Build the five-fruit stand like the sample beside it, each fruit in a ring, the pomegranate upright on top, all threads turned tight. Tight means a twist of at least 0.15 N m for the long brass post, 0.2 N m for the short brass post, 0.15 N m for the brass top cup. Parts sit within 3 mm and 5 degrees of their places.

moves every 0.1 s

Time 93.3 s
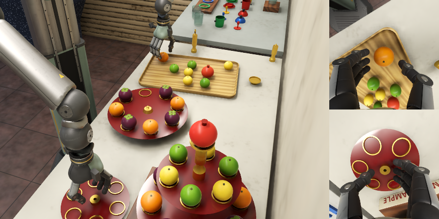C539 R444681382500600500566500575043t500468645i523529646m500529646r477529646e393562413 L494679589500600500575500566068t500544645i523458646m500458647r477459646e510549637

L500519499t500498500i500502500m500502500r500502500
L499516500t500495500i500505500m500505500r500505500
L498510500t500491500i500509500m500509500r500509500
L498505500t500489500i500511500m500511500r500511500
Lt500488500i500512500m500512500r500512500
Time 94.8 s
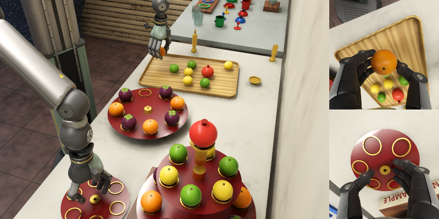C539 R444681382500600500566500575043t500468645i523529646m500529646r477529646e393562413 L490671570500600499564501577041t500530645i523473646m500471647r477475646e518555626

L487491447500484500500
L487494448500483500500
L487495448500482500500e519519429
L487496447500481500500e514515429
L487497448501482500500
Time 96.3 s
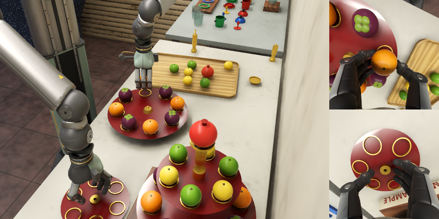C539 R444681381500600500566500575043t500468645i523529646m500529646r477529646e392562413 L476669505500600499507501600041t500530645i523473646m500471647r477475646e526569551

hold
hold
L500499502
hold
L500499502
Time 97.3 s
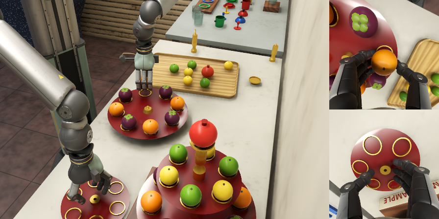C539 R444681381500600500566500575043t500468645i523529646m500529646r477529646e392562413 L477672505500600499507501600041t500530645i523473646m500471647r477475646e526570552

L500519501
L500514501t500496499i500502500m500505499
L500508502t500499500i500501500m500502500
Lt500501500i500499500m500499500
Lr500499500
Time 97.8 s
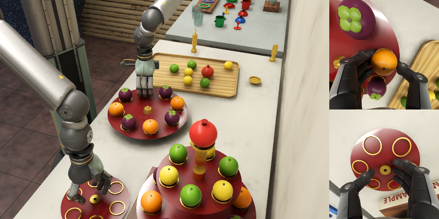C539 R444681381500600500566500575043t500468645i523529646m500529646r477529646e392562413 L477677505500600499507501600043t500531645i523472647m500470647r477475646e525574552

Lt500501500i500499500m500499500r500498500
Lt500501500i500499500m500499500
Lt500503500i500496500m500497500r500496500
Lt500508500i500492500m500493500r500491501
Lt500513500i500490500m500491500r500488501
Lt500510500i500491500m500492500r500489501
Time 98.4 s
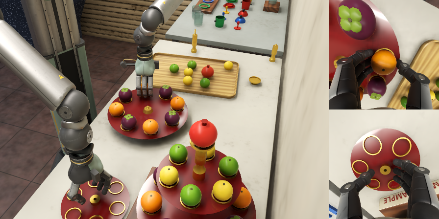C539 R444681381500600500566500575043t500468645i523529646m500529646r477529646e392562413 L477677505500600499507501600052t500535645i523467647m500465647r477469646e525574553

Lt500506500
Lt500502500r500496500
hold
hold
L499486501
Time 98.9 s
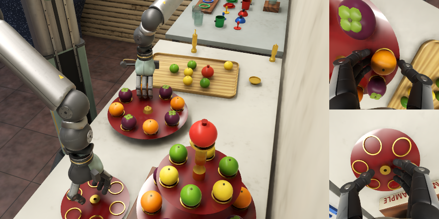C539 R444681381500600500566500575043t500468645i523529646m500529646r477529646e392562413 L477677505500600499507501600066t500542645i523460647m500459647r477460647e525574553

L499473501
L499470501e506475492
L499475501501500500500t500501500i500498500m500499500r500498500e505473488
L497488501e501485490
L496501502
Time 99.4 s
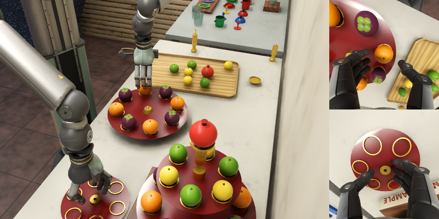C539 R444681381500600500566500575043t500468645i523529646m500529646r477529646e392562413 L476665505500600500507500600067t500543645i523459647m500459647r477459647e527564549

hold
L499501502
hold
hold
L500487503t500498500i500502500m500502500r500502500e502488498
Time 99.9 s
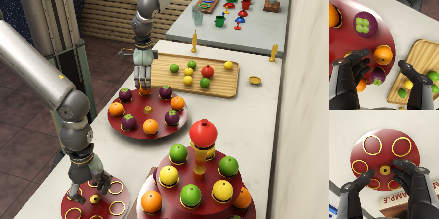C539 R444681381500600500566500575043t500468645i523529646m500529646r477529646e392562413 L476666505500600500507500600067t500543645i523458646m500459647r477458647e527565549

L502475506t500495500i500505500m500505500r500505500e505474498
L508473517500497500500t500491500i500509500m500509500r500509500e510473513
L515477530500493500500t500490500i500510500m500506500r500510500e513480532
L520484540500491500500t500496500i500502500m500502500r500502500e513487546
L523489544500489500500i500501500m500501500r500501500e511489554
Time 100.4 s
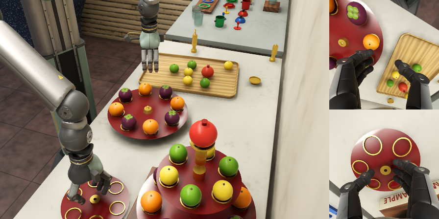C539 R444681381500600500566500575043t500468645i523529646m500529646r477529646e392562413 L482654517500600500498500600052t500535645i523467647m500465647r477467647e532553561

L525493546500487500500t500498500i500502500m500505500r500502500
L525495546500486500500i500502500m500502500r500502500
L524497546500485500500t500494499i500503499m500503499r500503499
L524498545500484500500t500498500i500502500m500502500r500502500
L523500546500484500500t500498500m500502500
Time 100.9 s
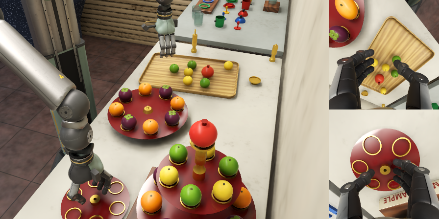C539 R444681382500600500566500575043t500468645i523529646m500529646r477529646e392562413 L497652544500600499468501595045t500532645i523469646m500469647r477469646e531550598

L523500546500484499500t500495499i500503500m500504499r500503500
L524501546501483499500t500499500i500500501m500501500r500500501
L524501545500483500500t500501500i500501500r500501500
L524502545500483500500
L524502545500483500500
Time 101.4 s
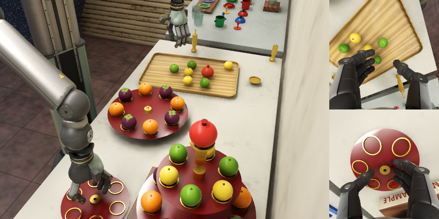C539 R444681382500600500566500575043t500468645i523529646m500529646r477529646e393562413 L510653569500600499440500580043t500531645i523470647m500470647r477470647e515547632

L524502546500483500500
L524503546500484500500
L524503545500485500500e469496526
L524503544500486500500e472499522
L523503544500486499500
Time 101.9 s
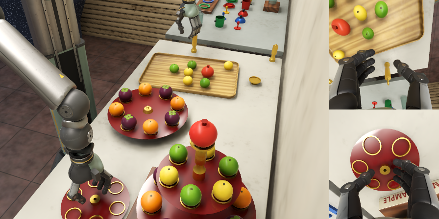C539 R444681382500600500566500575043t500468645i523529646m500529646r477529646e393562413 L524655594500600499419500559044t500532645i523470646m500470647r477470647e496544649

L523504544501487499500
L523504544500489500500
L522503542500491500500
L516502533500494500500e494500504
L511501521e497503501
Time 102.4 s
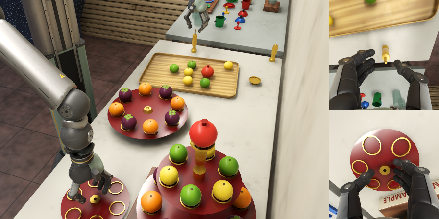C539 R444681382500600500566500575043t500468645i523529646m500529646r477529646e393562413 L535657615500600499411500545044t500532645i523470646m500470647r477470647e488542654

L504500509
L500499503501500499500
hold
hold
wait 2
L499499499
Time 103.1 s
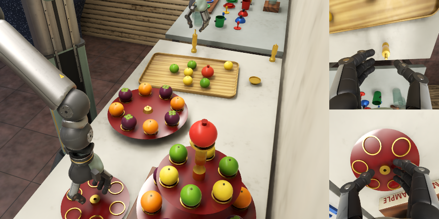C539 R444681382500600500566500575043t500468645i523529646m500529646r477529646e393562413 L536657616500600500411500545044t500532645i523470646m500470647r477470647e488543654

L498498498
L498498499
hold
hold
hold
L490500482500503500500t500504500i500496500m500496500r500496500
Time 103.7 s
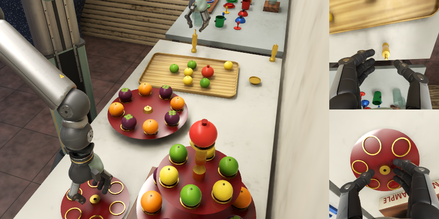C539 R444681382500600500566500575043t500468645i523529646m500529646r477529646e393562413 L536657616500600500411500545044t500532645i523470646m500470647r477470647e488543654

L482501463500505500500t500507500i500493500m500493500r500493500
L478501453500507500500t500510500i500490500m500490500r500489500
L476500451500508500500t500509500i500491500m500491500r500490500
L475500451500509500500t500507500
L476500452500510500500r500497500
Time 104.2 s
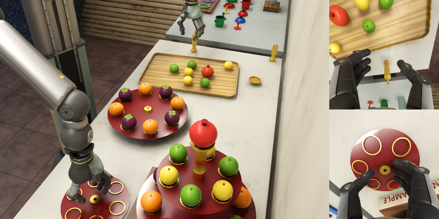C539 R444681382500600500566500575043t500468645i523529646m500529646r477529646e393562413 L526658595500600500416500555062t500540645i523461647m500461647r477460647e498544648

L476500450500511500500i500498500m500498500
L477500451500510500500
L476499451500511500500
L476499451500512500500e538507454
L477499452500512500500e537504449
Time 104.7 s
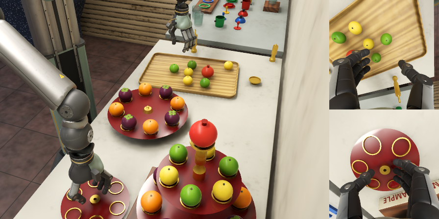C539 R444681382500600500566500575043t500468645i523529646m500529646r477529646e393562413 L512659565500600500431500572067t500543645i523458647m500458647r477459647e517548628

L477499451500512500500e534506441
L476500451500512500500e530507438
L475500451499512500500
L476499451500513500500
L476499451500513500500
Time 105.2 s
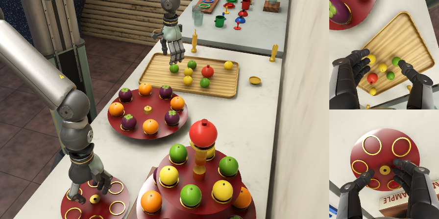C539 R444681382500600500566500575043t500468645i523529646m500529646r477529646e392562413 L502659541501600500448500585067t500543645i523458647m500458647r477459647e532552595

L476499452500513500500e507505434
L477500452500512500500e501505435
L477500452500512500500e496503437
L476500451499512500500
L477499451499512500500
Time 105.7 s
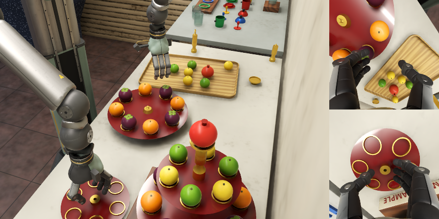C539 R444681381500600500566500575043t500468645i523529646m500529646r477529646e392562413 L488659511501600500471500596067t500543645i523458647m500458647r477459647e532554560

L477500452500512500500
L477500453500511500500
L477501453500510500500e478503452
L477502452499510500500e475500453
L478502453499510500500
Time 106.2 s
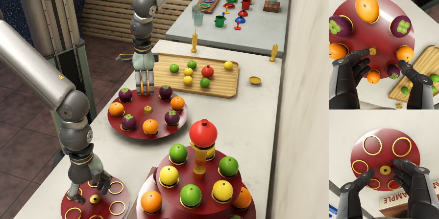C539 R444681381500600500566500575043t500468645i523529646m500529646r477529646e392562413 L476660484500600500492500600067t500543645i523458647m500458647r477459647e521556532

L477503452499509500500
L477504454500508500500
L478507456500507500500
L481508460499506500500
L487508472
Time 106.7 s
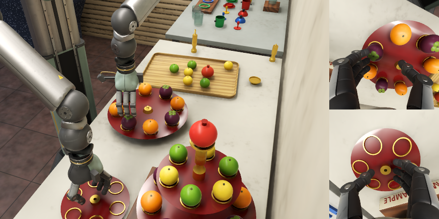C539 R444681381501600500566500575043t500468645i523529646m500529646r477529646e392562413 L464664458500600501507499600067t500543645i523458647m500458647r477459647e503559512

L492507484
L497504495
hold
hold
hold
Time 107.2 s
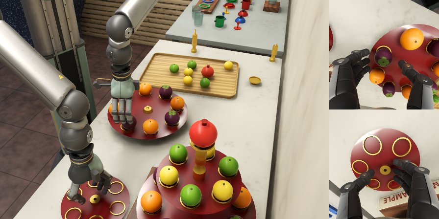C539 R444681381500600500566500575043t500468645i523529646m500529646r477529646e392562413 L462666454501600500507500600067t500543645i523458647m500458647r477459647e499561509

hold
hold
L500499502
L501499503
hold
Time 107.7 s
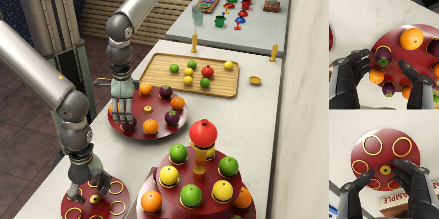C539 R444681381500600500566500575043t500468645i523529646m500529646r477529646e392562413 L462666454501600500507500600067t500543645i523458647m500458647r477459647e499561509

hold
hold
L504511500e496504498
L507523500e493510497
L505524500500500501500
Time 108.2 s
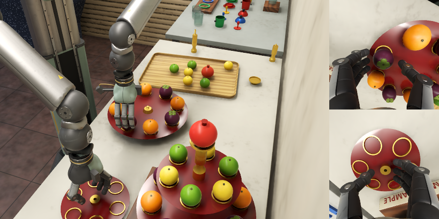C539 R444681381500600500566500575043t500468645i523529646m500529646r477529646e392562413 L464672454500600500507500600067t500543645i523458647m500458647r477459647e498563509

L502518501
L501510502
hold
hold
Lt500498500i500502500m500502500r500502500
Lt500494500i500505500m500505500r500505500
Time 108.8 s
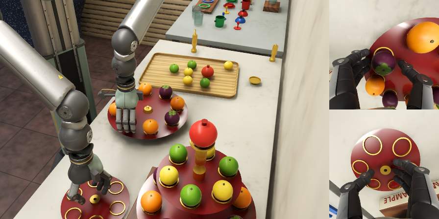C539 R444681381501600500566500575043t500468645i523529646m500529646r477529646e392562413 L465676454500600500507500600066t500543645i523459647m500459647r477459647e497566509

Lt500491500i500509500m500509500r500509500
Lt500489500i500511500m500511500r500511500
Lt500488500i500512500m500512500r500512500
Lt500488500i500512500m500508500r500512500
Lt500499500i500499500m500502500r500499500
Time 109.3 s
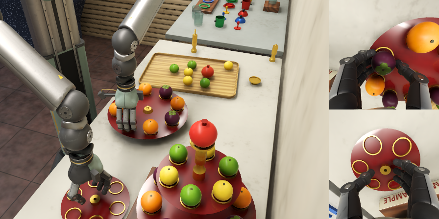C539 R444681381500600500566500575043t500468645i523529646m500529646r477529646e392562413 L465676454500600500507500600050t500533645i523473647m500466648r477474647e497566509

Lt500497499i500497500m500505499r500498500
Lt500496498i500498499m500506498r500497499
L500497501t500492498i500503499m500508498r500502499
L499495501
L500493502
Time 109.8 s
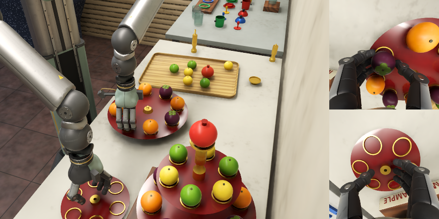C539 R444681381500600500566500575043t500468645i523529646m500529646r477529646e392562413 L465675454500600500507500600049t500533645i523472646m500466647r477473646e497566509

L500494502m500509499
L500496501
L500497501
hold
hold
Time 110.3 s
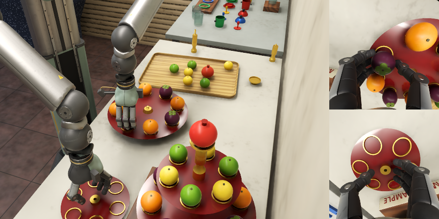C539 R444681381500600500566500575043t500468645i523529646m500529646r477529646e392562413 L465674454500600500507500600049t500533645i523472646m500466647r477473646e497565509

L497499501
L494500501
L495501502
L498501502
L500502502
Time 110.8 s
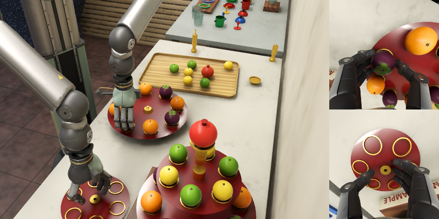C539 R444681381500600500566500575043t500468645i523529646m500529646r477529646e392562413 L463675454500600500507500600049t500533645i523472646m500466647r477473646e496565509

L500502501
L500502501
L500502502t500495499i500501500m500507499
Lt500498500m500502500
Lt500501500i500499500m500499500
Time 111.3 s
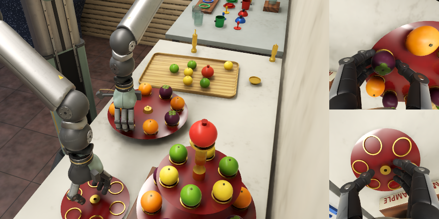C539 R444681381500600500566500575043t500468645i523529646m500529646r477529646e392562413 L463676454500600500507500600050t500533645i523472646m500466647r477473646e496566509

Lr500499500
Lt500501500i500499500m500499500r500498500
Lt500501500i500498500
Lt500503500i500497500m500497500r500496500
Lt500508500i500491500m500493499r500491500
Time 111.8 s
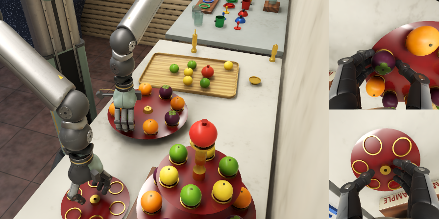C539 R444681381500600500566500575043t500468645i523529646m500529646r477529646e392562413 L463676454500600500507500600055t500536645i523469646m500463647r477470646e496566509

Lt500509500i500491500r500489500
Lt500506500i500492500m500496499
Lt500502500m500501500
Lm500502500
hold
hold
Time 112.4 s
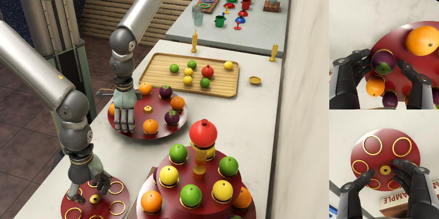C539 R444681381500600500566500575043t500468645i523529646m500529646r477529646e392562413 L463676454500600500507500600065t500542645i523460646m500459647r477461646e496566509

L499484503
L499471505500502500500
L499470509500508499500
L498478514500514500500t500502500i500498500m500499500r500498500
L498484517500517500500e510484504
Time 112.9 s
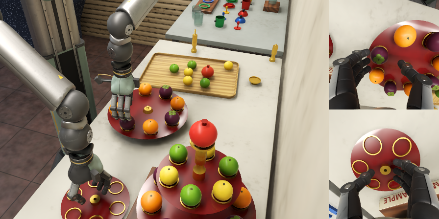C539 R444681381500600500566500575043t500468645i523529646m500529646r477529646e392562413 L462664458500600500522500598065t500542645i523459646m500459647r477460646e501559510

L497489519500518500500
L497493519500519500500t500501500
L498496518501519500500
L498498518501518500500
L498498517500518500500
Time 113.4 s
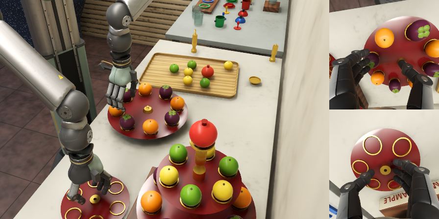C539 R444681381500600500566500575043t500468645i523529646m500529646r477529646e392562413 L461661467500600500554500584067t500543645i523458646m500459647r477459646e506554513

L498499517500518500500
L497500517500518500500e503494502
L497500517500518500500e503494502
L498500517500518500500e504495503
L498502517500518500500e504495503
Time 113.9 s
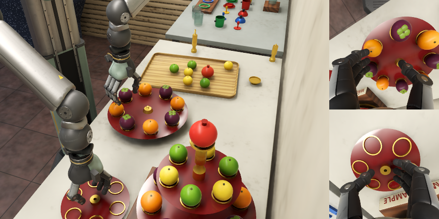C539 R444681381500600500566500575043t500468645i523529646m500529646r477529646e392562413 L460662475500600500580500561067t500543645i523458646m500459647r477459646e508551515

L497502517500518500500e503495502
L497502517500518500500e503499503
L498502518500518500500e503498503
L498503519500518500500
L497503519500518500500
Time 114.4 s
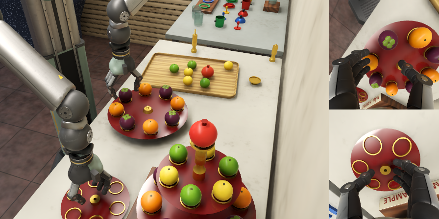C539 R444681381500600500566500575043t500468645i523529646m500529646r477529646e392562413 L458663485500600500595500530067t500543645i523458646m500459647r477459646e510549517

L497504520500518500500
L497505521500517500500
L497505521500513500500
L497503518499508500500
L499501511
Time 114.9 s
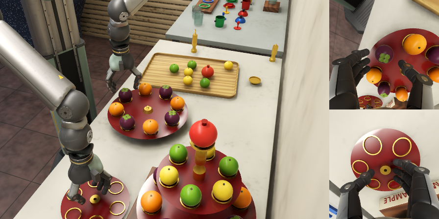C539 R444681381500600500566500575043t500468645i523529646m500529646r477529646e392562413 L457666494500600500600500507067t500543645i523458646m500459647r477459646e512550518

L500500505500501500500
hold
hold
L499512501
L499523501
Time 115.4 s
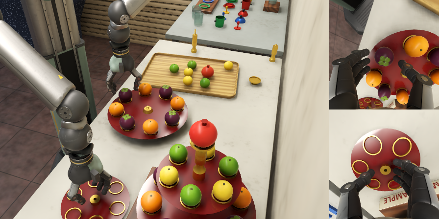C539 R444681381500600500566500575043t500468645i523529646m500529646r477529646e392562413 L457669495500600500600500506067t500543645i523458646m500459647r477459646e511552519

L500524501
L500518501500500500500e496510498
L500509502
hold
L500500502
Lt500498500i500502500m500502500r500502500
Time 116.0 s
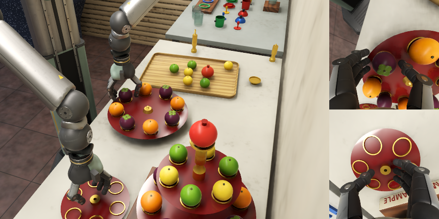C539 R444681381500600500566500575043t500468645i523529646m500529646r477529646e392562413 L457676495500600500600500506067t500543645i523458646m500459647r477459646e510557518

Lt500495500i500505500m500505500r500505500
L500499501t500491500i500509500m500509500r500509500
Lt500489500i500511500m500511500r500511500
Lt500488500i500512500m500512500r500512500
Lt500495500i500512500m500508500r500511500
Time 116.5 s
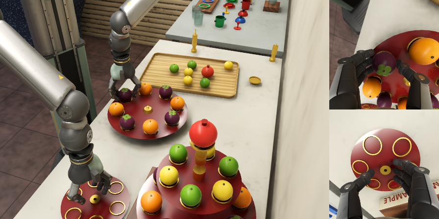C539 R444681381500600500566500575043t500468645i523529646m500529646r477529646e392562413 L457676495500600500600500506051t500535645i523469646m500467647r477470646e510557518

Lt500499499i500499500m500502499r500498500
Lt500496499i500497500m500504499r500497500
Lt500494499i500496500r500497500
L500497501
L500495501t500493499i500502500m500506499r500502500
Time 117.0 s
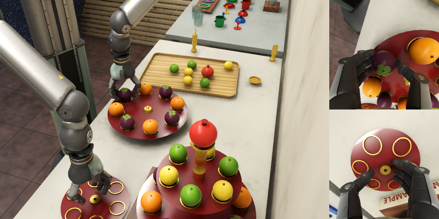C539 R444681381500600500566500575043t500468645i523529646m500529646r477529646e392562413 L457675495500600500600500506050t500534645i523470646m500466647r477470646e510557518

L500494501m500508499
L500494502
Lt500494499i500502500
hold
hold
L500499499
